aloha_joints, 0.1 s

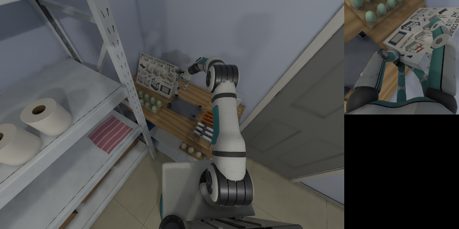R joints 5 60 63 51 46 -1, 843 81 250, 38 53 -76, 81 -59 -1, 16, tips 0 -17 147, 89 -29 145, 9 13 146, -9 12 146, -89 -29 145. Torso joints 857. Base. Camera 17 183 952, 56 -4 -82, -6 -100 0
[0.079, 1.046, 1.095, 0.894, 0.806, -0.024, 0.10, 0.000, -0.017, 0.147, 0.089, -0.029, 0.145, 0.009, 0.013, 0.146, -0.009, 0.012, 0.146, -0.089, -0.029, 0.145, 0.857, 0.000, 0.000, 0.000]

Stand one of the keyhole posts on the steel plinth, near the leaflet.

[0.080, 1.054, 1.102, 0.928, 0.786, -0.057, 0.01, 0.000, 0.004, 0.134, 0.089, -0.029, 0.145, 0.006, -0.002, 0.138, -0.005, -0.001, 0.138, -0.089, -0.029, 0.145, 0.857, 0.000, 0.000, 0.000]
